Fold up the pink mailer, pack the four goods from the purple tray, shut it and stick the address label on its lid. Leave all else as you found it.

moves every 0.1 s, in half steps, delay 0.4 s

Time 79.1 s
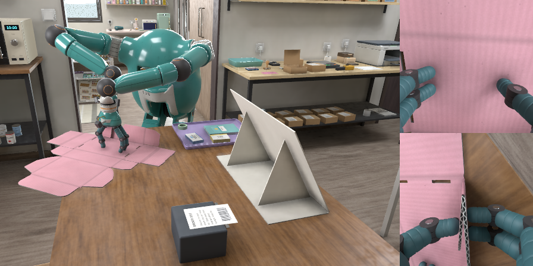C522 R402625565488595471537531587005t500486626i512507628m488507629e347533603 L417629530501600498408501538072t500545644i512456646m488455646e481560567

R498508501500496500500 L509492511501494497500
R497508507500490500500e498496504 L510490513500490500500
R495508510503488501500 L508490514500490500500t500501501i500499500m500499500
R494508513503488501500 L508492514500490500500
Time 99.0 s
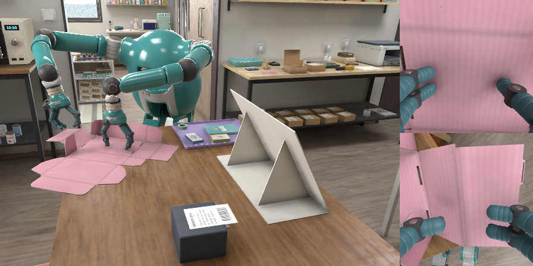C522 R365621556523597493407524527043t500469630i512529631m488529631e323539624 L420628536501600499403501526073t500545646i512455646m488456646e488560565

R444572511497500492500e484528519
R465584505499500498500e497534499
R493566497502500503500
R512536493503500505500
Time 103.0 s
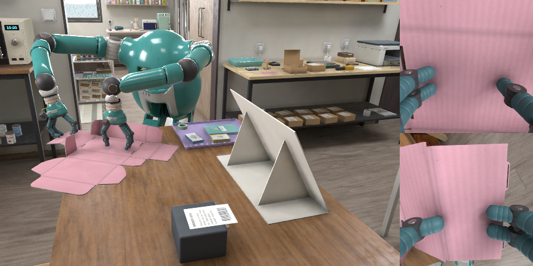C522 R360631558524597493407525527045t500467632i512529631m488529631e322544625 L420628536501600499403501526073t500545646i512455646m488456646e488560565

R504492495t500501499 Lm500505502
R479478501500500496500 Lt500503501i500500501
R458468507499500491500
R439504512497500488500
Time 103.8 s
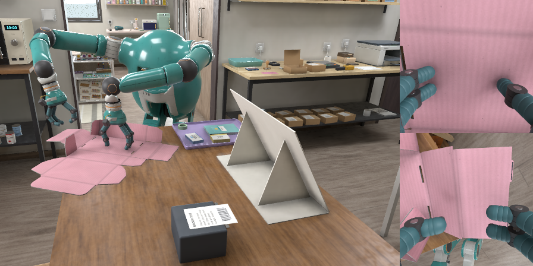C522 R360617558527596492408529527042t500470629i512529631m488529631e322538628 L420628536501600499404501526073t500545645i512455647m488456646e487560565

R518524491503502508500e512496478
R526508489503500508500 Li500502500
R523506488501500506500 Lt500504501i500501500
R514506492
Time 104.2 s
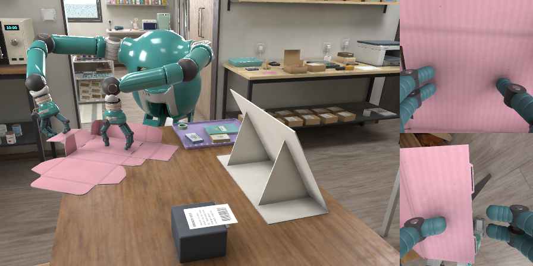C522 R352631560531595491409532526042t500470629i512529631m488529631e319545631 L420628536501600499403501526072t500545645i512455647m488455647e488560565

Rt500499501
hold
Rt500498501
R502502496
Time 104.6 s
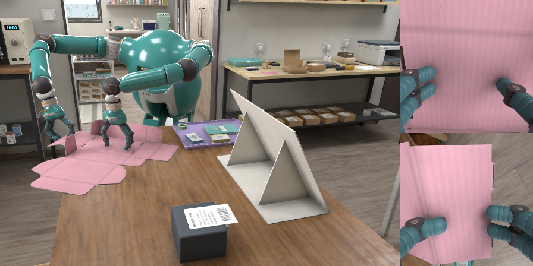C522 R357634559525596492407527527042t500471629i512529631m488530631e322544626 L420628536501600499403501526072t500545646i512456647m488455647e488560565

R518482491501500497500
R531456486500500493500 Lt500504500
R534438486500500496500
R530432488501500502500t500501500
R535436485
R543442483
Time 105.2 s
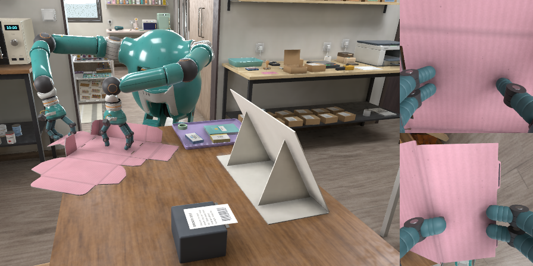C522 R359632558526596492408527527042t500469630i512529631m488529631e322544626 L420628536501600499403501526072t500545646i512456647m488455647e488560565

R552448482e523472476
R559456478
R563468477
R565478476 Lt500504501
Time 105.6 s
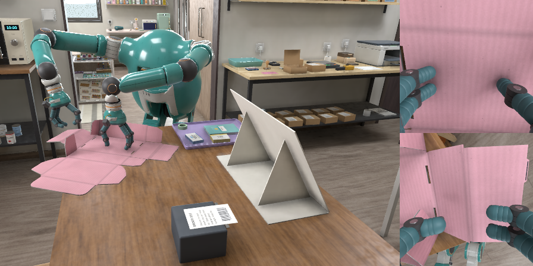C522 R367617556527596491408528527042t500470630i512529631m488529631e323538625 L420628536501600499404501526072t500545645i512456646m488456646e487560565

R542490484
Li500500501
Lt500503502
hold
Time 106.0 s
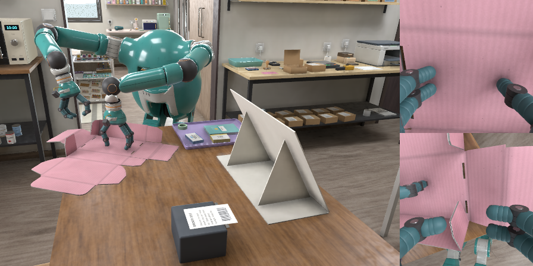C522 R378608553527596492408528527042t500470630i512529631m488529631e329533619 L420628536501600499404501526072t500545645i512456646m488456646e487560565

hold
Lm500506501
R496506493 Lt500504501
hold
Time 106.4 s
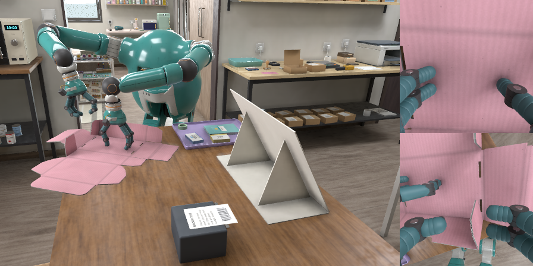C522 R385605551527596492408528527042t500470630i512529631m488529631e331532616 L420628536501600499404501526072t500545645i512456647m488455647e487560565

hold
hold
R483484499501500502500
R465470505 Li500499500
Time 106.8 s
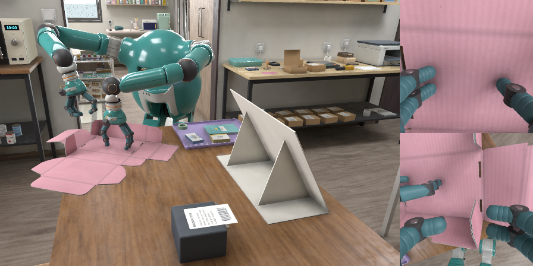C522 R385605550527596492408528527042t500470630i512529631m488529631e331533616 L420628536501600499403501526072t500545646i512456647m488455647e488560565

R444494511
R428530516501500502500e472508534
R421548516e473510533
R421550516501498502500e473516533
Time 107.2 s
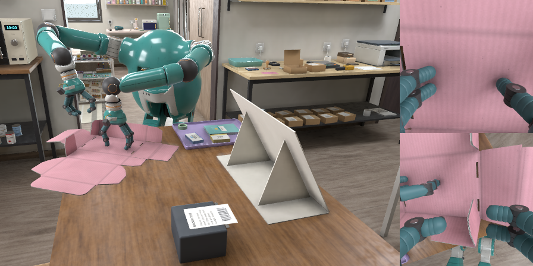C522 R384604551526596492408527527042t500470630i512529631m488529631e331532617 L420628536501600499403501526072t500545646i512456647m488456647e488560565

R422550518502500503500 Lt500504500i500499500
R423550517
R439554512501500502500 Lm500506501
R458562507 Li500499500
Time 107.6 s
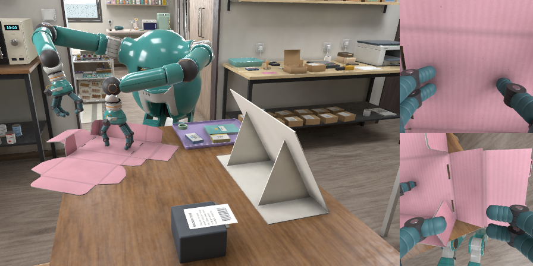C522 R368608555525596492407526527042t500470630i512529631m488529631e325533625 L420628536501600499403501526072t500545646i512456647m488456647e488560565

R477566500
R492566495 Lm500506501
R501560494
R504550495
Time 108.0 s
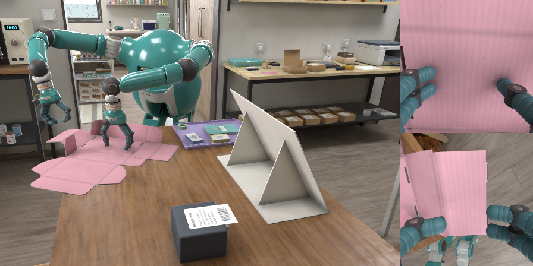C522 R353619560524597493407525527042t500470630i512529631m488529631e320537630 L420628536501600499403501526072t500545645i512456647m488456646e487560565

R502530496
hold
R500504496
hold
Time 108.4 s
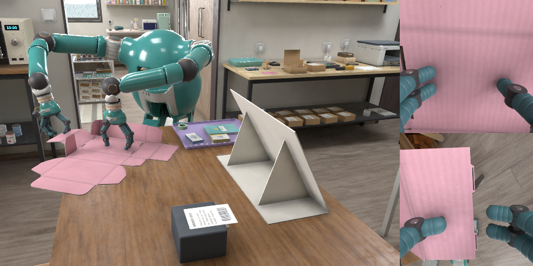C522 R352632560524597493407525527042t500470630i512529631m488529631e320543629 L420628536501600499403501526072t500545645i512456646m488456646e487560565

hold
R507504496e504490495 Lt500503501
R513502494e506490491 Lt500503502
R517502494t500499500e505498492 Li500498501
R518502496
R518502496
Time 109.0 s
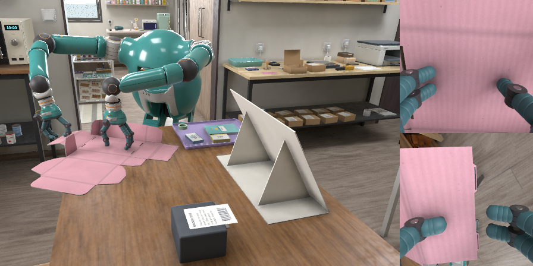C522 R352634560523597493407524527042t500470630i512529631m488529631e321545628 L420628536501600499403501526072t500545645i512456646m488456646e488560565

R515502493
R509504495 Lt500504501
hold
hold
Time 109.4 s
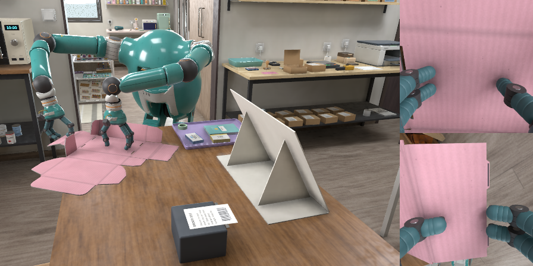C522 R356634560523597493407524527042t500470630i512529631m488529631e322544626 L420628536500600499403501526072t500545646i512456646m488455646e488560565

Li500499500
R500502496
R503484493
R507464493 Lt500505500
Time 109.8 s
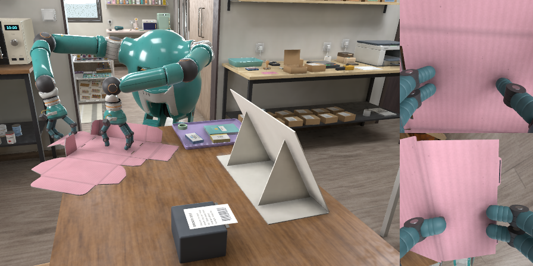C522 R358633559523597493407524527042t500470629i512529631m488529631e322543626 L420628536500600499403501526072t500545646i512455647m488455646e488560565

R512456493
R518460491 Lm500507502
R528466488 Lt500504501
R532472487
R521484489
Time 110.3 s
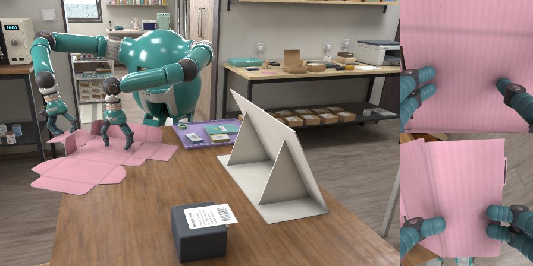C522 R360628559523597493407525527042t500469630i512529631m488529631e322542626 L420628536500600499403501526072t500545646i512456646m488456646e488560565

R505494492 Li500499501
R481484500500500496500
R458476507499500491500
R444510511497500488500
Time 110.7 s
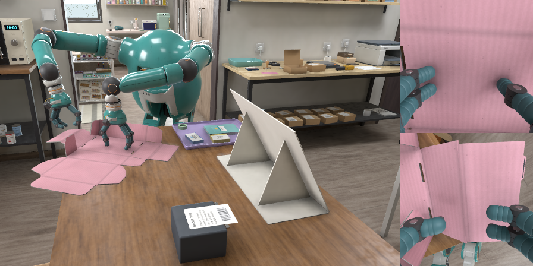C522 R365620557523597493407524527042t500469630i512529631m488529631e323538625 L420628536501600499403501526072t500545645i512456646m488456646e488560565

R441556511498500489500e481524526 Lm500506501
R453582508e491526508 Li500499500
R475578501501500502500
R501552494500500504500 Lt500504501
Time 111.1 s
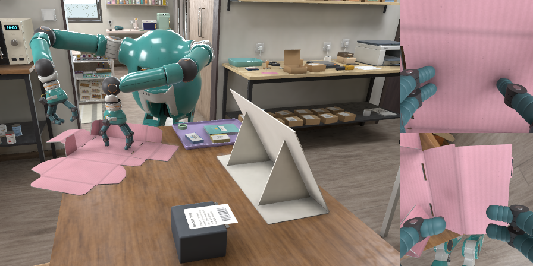C522 R361616559527596492408529527042t500469630i512529631m488529631e321537628 L420628536501600499403501526072t500545645i512455647m488456647e487560565

R518522491501500506500
R524508490503500508500 Lt500503501
R524506490501500506500
R516506492m500499500
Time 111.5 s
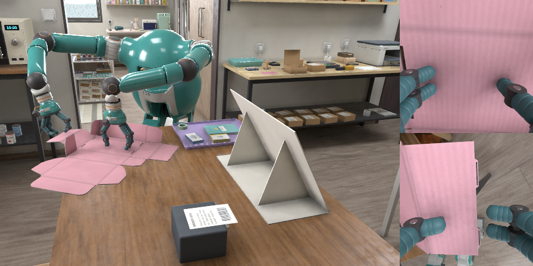C522 R353630561530595492409531527042t500469630i512529631m488529631e319543631 L420628536501600499403501526073t500545645i512455647m488456647e488560565

R510504494501500502500t500499501 Li500501500
Rm500496498
Rt500497502i500497499m500495497 Lt500504501i500501500
R504506495502500499500m500494497
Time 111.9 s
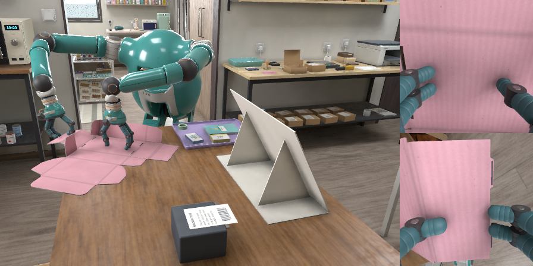C522 R357632560525596492407527527043t500471628i512530631m488532632e321543627 L420628536501600499403501526073t500545645i512455647m488456647e487560565

R492504498t500496503i500496499m500493497
R480504503i500496499m500492497
R478510502502500503500m500493497
R484514501t500499501i500499500
